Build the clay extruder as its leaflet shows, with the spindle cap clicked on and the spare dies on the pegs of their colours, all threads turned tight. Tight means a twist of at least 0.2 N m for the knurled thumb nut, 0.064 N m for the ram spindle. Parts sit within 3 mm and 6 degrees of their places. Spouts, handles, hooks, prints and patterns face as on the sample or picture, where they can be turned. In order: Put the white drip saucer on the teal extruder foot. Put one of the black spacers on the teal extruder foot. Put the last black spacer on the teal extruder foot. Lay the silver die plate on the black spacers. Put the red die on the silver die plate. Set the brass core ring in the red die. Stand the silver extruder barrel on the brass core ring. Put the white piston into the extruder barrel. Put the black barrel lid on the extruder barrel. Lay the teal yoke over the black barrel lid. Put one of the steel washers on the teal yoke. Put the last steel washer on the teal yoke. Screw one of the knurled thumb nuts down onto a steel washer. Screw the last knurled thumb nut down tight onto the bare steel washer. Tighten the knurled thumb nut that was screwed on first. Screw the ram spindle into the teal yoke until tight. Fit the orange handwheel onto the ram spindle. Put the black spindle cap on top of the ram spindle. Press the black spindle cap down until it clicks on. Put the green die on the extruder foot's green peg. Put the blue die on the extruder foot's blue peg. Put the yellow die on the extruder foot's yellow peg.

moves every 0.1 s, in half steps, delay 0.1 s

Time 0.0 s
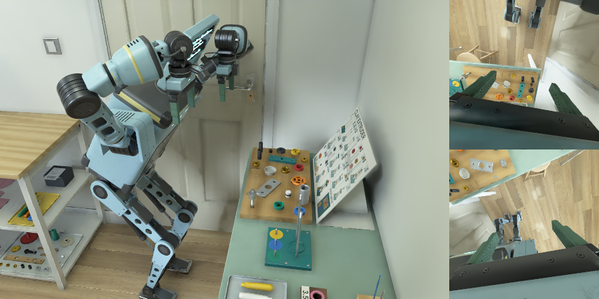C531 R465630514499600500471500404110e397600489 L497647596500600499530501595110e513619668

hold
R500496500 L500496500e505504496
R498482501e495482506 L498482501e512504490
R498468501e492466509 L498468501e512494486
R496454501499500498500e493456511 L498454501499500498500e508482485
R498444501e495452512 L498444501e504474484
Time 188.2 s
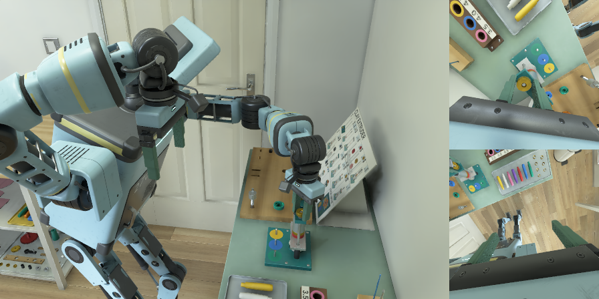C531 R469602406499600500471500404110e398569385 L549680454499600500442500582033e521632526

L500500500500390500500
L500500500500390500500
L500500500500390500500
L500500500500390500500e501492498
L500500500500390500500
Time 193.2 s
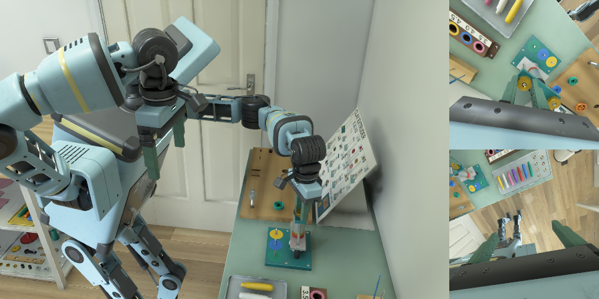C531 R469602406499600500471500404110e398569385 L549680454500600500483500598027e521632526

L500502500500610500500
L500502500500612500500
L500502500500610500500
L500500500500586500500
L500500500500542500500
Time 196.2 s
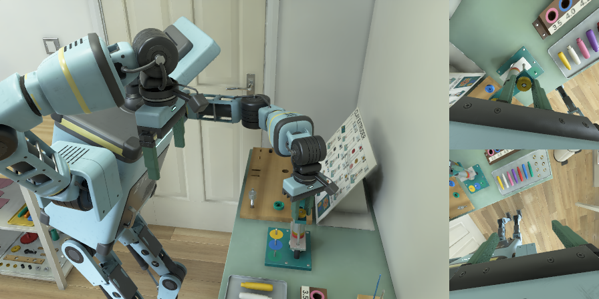C531 R469603406499600500471500404110e398570385 L549680454499600500416499446033e521632526

L500498500500390500500
L500500500500390500500
L500500500500390500500
L500500500500390500500
L500500500502390501500
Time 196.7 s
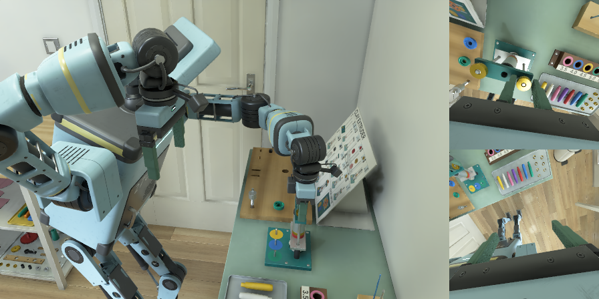C531 R469602406499600500471500404110e398570386 L549680454499600499501499400033e521631526

L500500500502390501500
L500500500500390500500
L500500500500390500500
L500500500500388500500
L500500500502388501500
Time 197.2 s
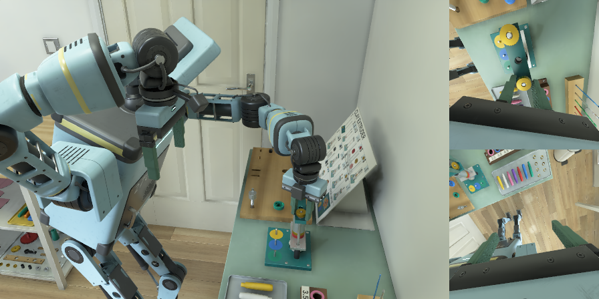C531 R469602406499600500471500404110e398570386 L549680454499600500586500448033e521631526

L500500500500414500500
L500500500500458500500
hold
hold
L500500500500500500467
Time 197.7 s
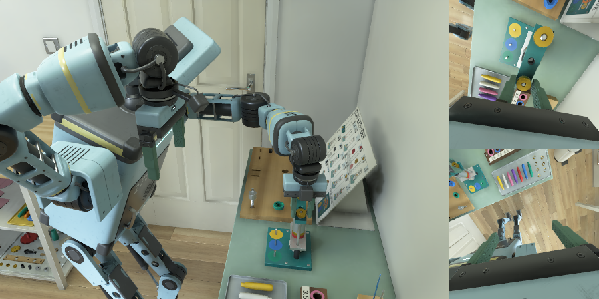C531 R469602406499600500471500404110e398570386 L549680454500600500600500496033e521630526

hold
hold
hold
L500500500500524500500
L500500500500568500500
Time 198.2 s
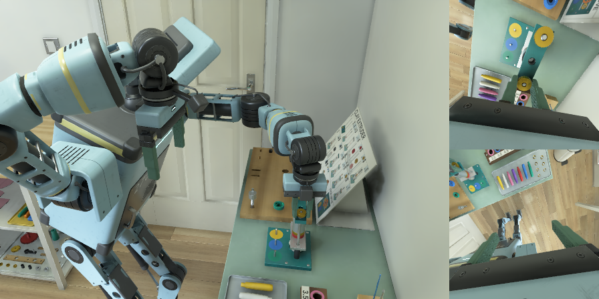C531 R469602406499600500471500404110e398570386 L549680454499600500600501494026e521630526

L500500500500600500500
L500500500500610500500
L501500498500610500500
L501500498500610500500
L503500499500610500500
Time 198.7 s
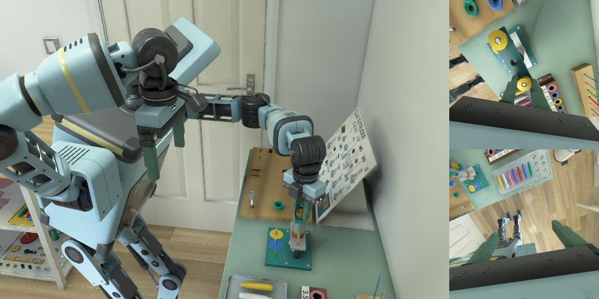C531 R469602406499600500471500404110e398570386 L549680454500600500556500417026e521631526

L503500499500610500500
L503500499500610500500
L501500498500610500500
L501500498500610500500
L501500498500610500500
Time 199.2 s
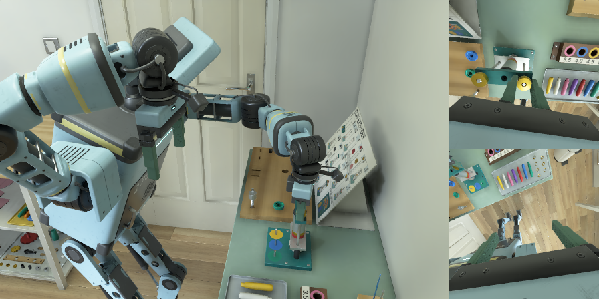C531 R469602406499600500471500404110e398570386 L549680454500600500459500409026e521631526

L501500498500610500500
L501500498500610500500
L501500498500610500500
L501500498499612502500
L501500498499612502500
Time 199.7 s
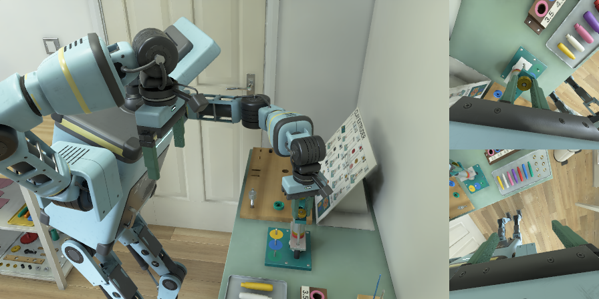C531 R469602406499600500471500404110e398570386 L549680454500600500401500486026e521632526

L501500498498610499500
L501500498498610499500
L501500498500610500500
L501500498500610500500
L501500498500610500500
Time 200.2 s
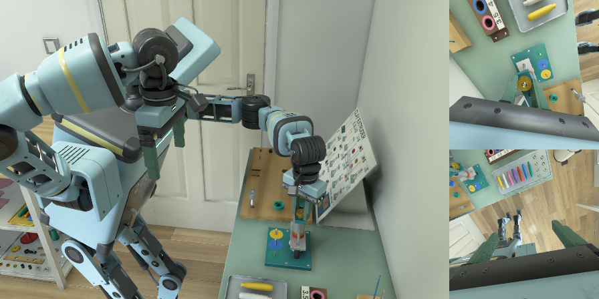C531 R469602406499600500471500404110e398570386 L549680454500600500436500577026e521632526

L501500498500610500500
L501500498500610500500
L501500498500610500500
L501500498500612500500
L501500498500612500500
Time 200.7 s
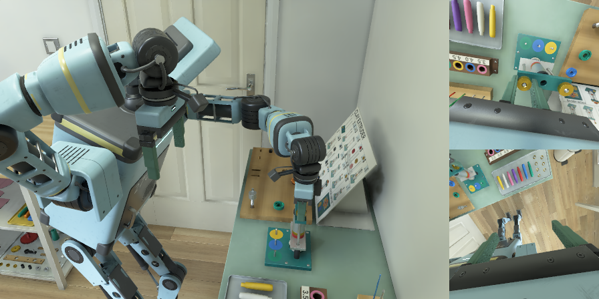C531 R469602406499600500471500404110e398570386 L549680454500600500532500595026e521632526

L501500498500610500500
L501500498500586500500
L500500500500542500500
L500500500500512500500
hold
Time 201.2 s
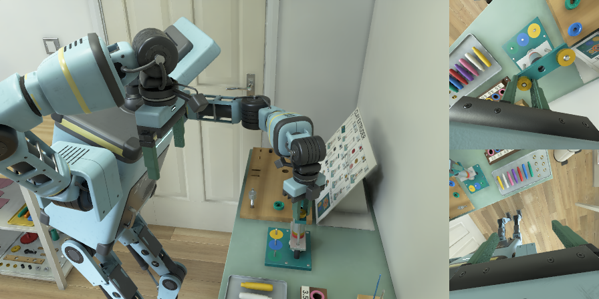C531 R469602406499600500471500404110e398570386 L549680454500600500585500552026e521633526

hold
L501500498500500500510
L501500498500500500507
hold
hold
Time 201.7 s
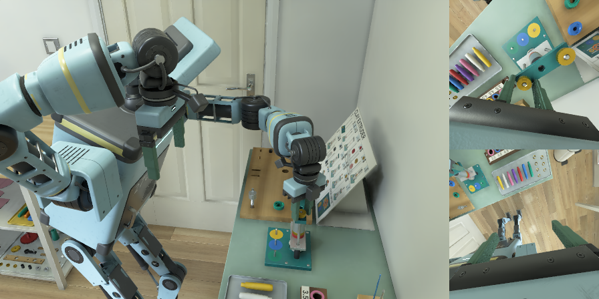C531 R469602406499600500471500404110e398570386 L549680454500600500586500551033e521633526

L499500502500474500500
L499500502500432500500
L500500500500402500500
L500500500500392500500
L500500500500390500500
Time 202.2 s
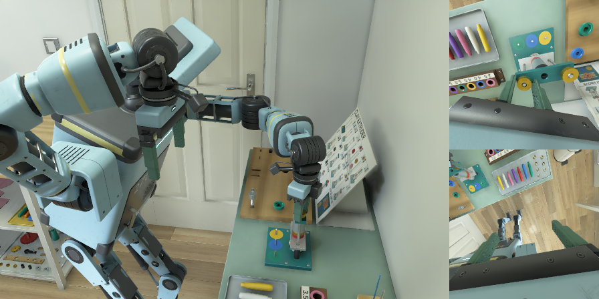C531 R469602406499600500471500404110e398570386 L549680454500600500548500587033e521633526

L500500500500390500500
L500500500500390500500
L500500500500390500500
L500500500500388500500
L500500500500388500500
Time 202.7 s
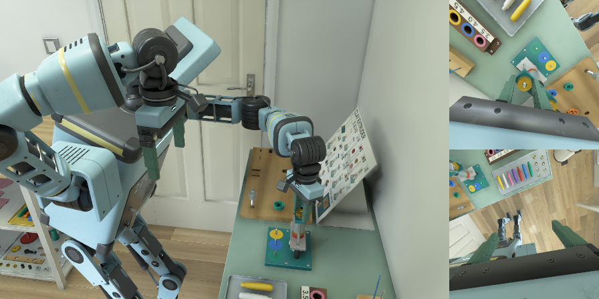C531 R469602406499600500471500404110e398570386 L549680454500600500451500587033e521633526

L500500500500390500500
L500500500500390500500
L500500500500390500500
L500500500500390500500
L500500500500390500500e499492502
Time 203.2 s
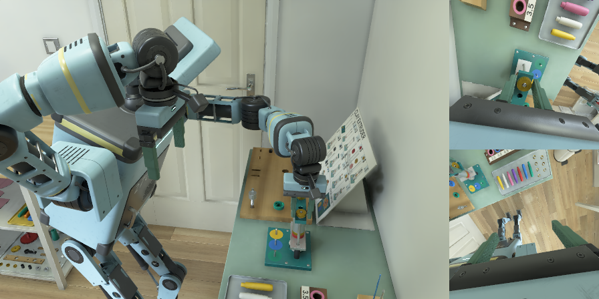C531 R469602406499600500471500404110e398570386 L549680454499600500400499504033e521633526

L500500500500390500500
L500500500500390500500
L500500500500390500500
L500500500500390500500
L500500500500390500500
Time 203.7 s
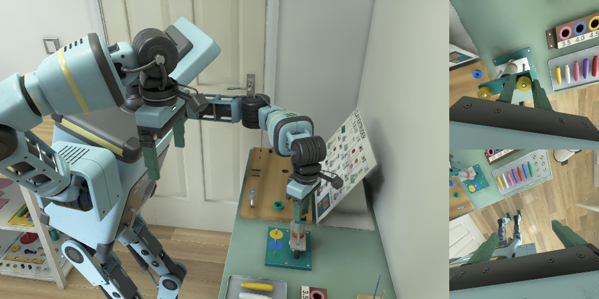C531 R469602406499600500471500404110e398570385 L549680454499600500444500417033e521632526

L500500500500390500500
L500500500500390500500
L500500500500390500500
L500500500502390501500
L500500500502390501500
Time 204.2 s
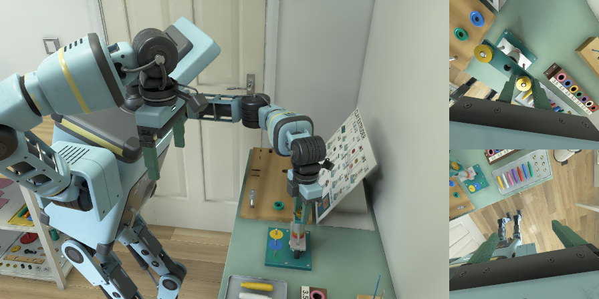C531 R469602406499600500471500404110e398570385 L549680454500600499541500409033e521631526

L500500500500390500500
L500500500500390500500
L500500500500390500500
L500500500500414500500
L500500500500458500500
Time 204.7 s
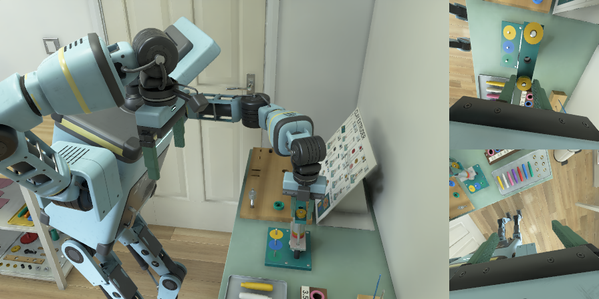C531 R469602406499600500471500404110e398570385 L549680454500600500599500485033e521631526

L500500500500488500500
hold
L500500500500500500467
hold
hold
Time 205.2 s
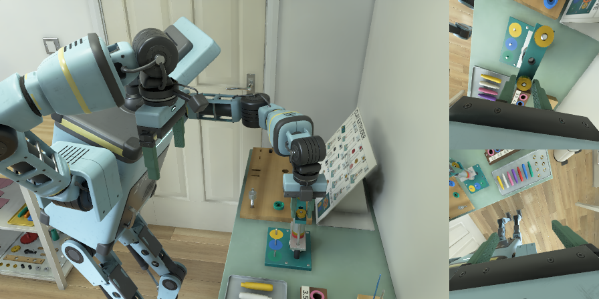C531 R469602406499600500471500404110e398570385 L549680454500600500600500496027e521631526

hold
L500500500500526500500
L500500500500568500500
L502500501500598500500
L502500501500608500500
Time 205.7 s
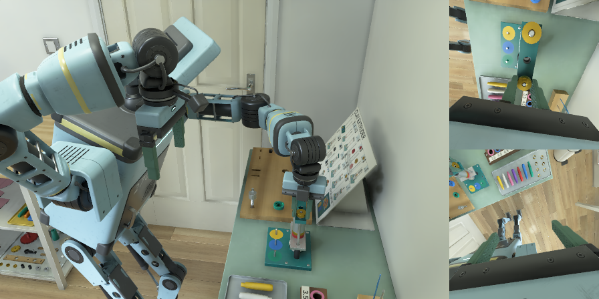C531 R469602406499600500471500404110e398570385 L549680454500600500593500464026e521631526

L502500501500610500500
L502500501500610500500
L502500501500610500500
L503500499500610500500
L503500499500610500500
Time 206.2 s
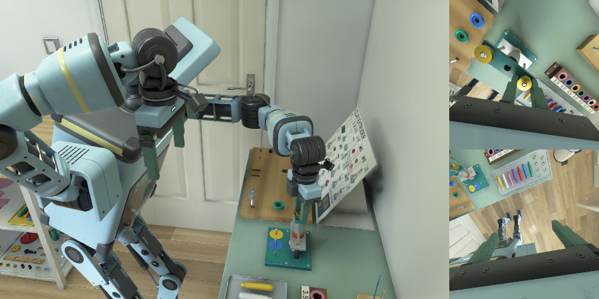C531 R469602406499600500471500404110e398570385 L549680454499600500519500402026e521631526

L503500499500610500500
L503500499500610500500
L503500499500610500500
L503500499498610499500
L503500497498610499500
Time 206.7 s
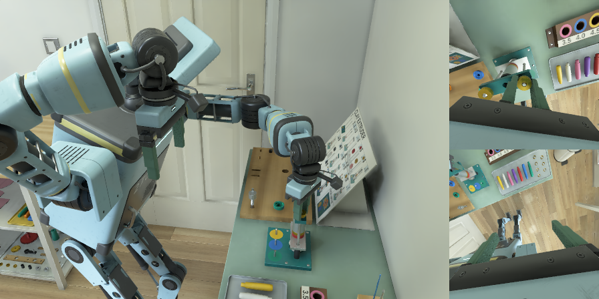C531 R469602406499600500471500404110e398570385 L549680454499600500427500432026e521632526

L501500496498610499500
L501500496498610499500
L501500496500612500500
L501500496500612500500
L501500496499610502500
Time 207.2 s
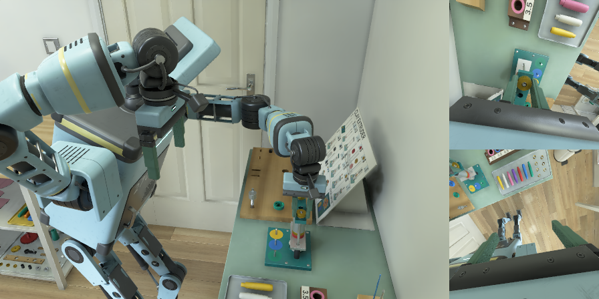C531 R469602406499600500471500404110e398570385 L549680454500600501404500527026e521632526

L499500497499610502500
L499500497497610501500
L499500497499610502500
L499500497500610500500
L499500497500612500500
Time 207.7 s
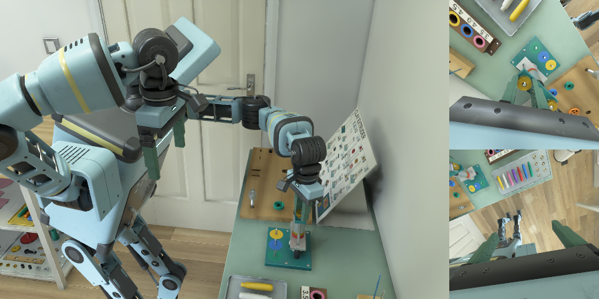C531 R469602406499600500471500404110e398570385 L549680454499600500472500596026e521632526

L499500497500612500500
L498500499500610500500
L498500499500610500500
L498500499500610500500
L498500499499586502500
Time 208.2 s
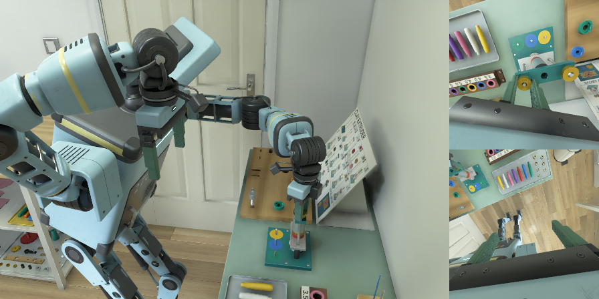C531 R469602406499600500471500404110e398570385 L549680454500600500567500574026e521633526

L500500500499544502500
hold
hold
L500500500500498500510
L500500500500500500507
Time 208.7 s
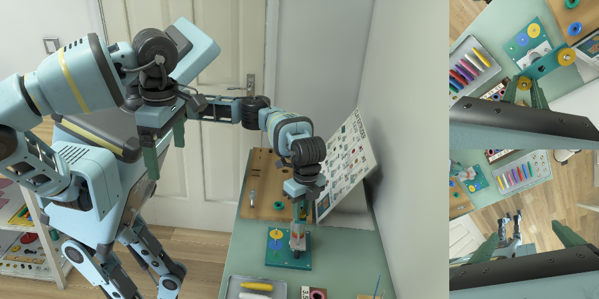C531 R469602406499600500471500404110e398570385 L549680454500600500586500552026e521633526

hold
hold
L500500500500492500500
L500500500500454500500
L500500500500414500500
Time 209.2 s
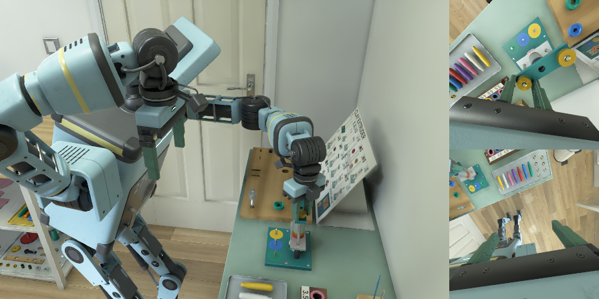C531 R469602406499600500471500404110e398570385 L549680454500600500582500557033e521633526

L500500500500394500500
L500500500500390500500
L500500500500390500500
L500500500500390500500
L500500500500390500500
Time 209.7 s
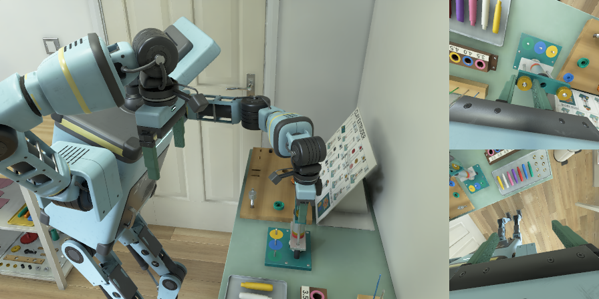C531 R469602406499600500471500404110e398570385 L549680454500600500500500600033e521633526

L500500500500388500500
L500500500500388500500
L500500500500390500500
L500500500500390500500
L500500500500390500500
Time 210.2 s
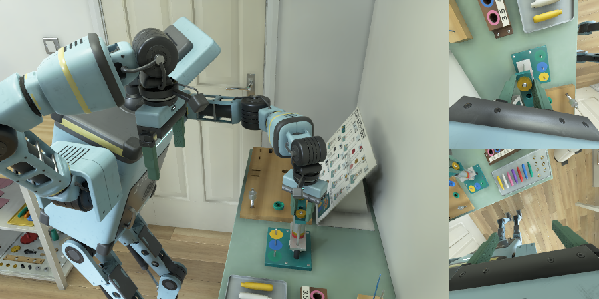C531 R469602406499600500471500404110e398570385 L549680454499600500414499552033e521633526

L500500500500390500500
L500500500500390500500
L500500500500390500500e499492502
L500500500500390500500
L500500500501390498500
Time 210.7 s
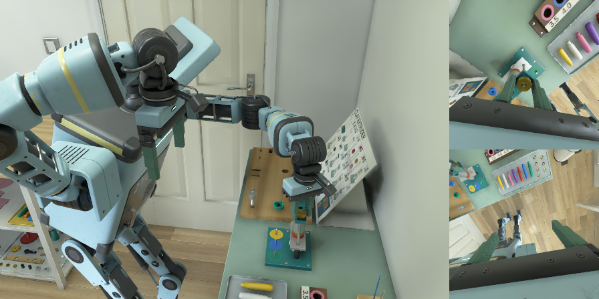C531 R469602406499600500471500404110e398570386 L549681454499600500407499464033e521632526

L500502500500390500500
L500500500500390500500
L500498500500390500500
L500498500502390501500
L500500500500390500500
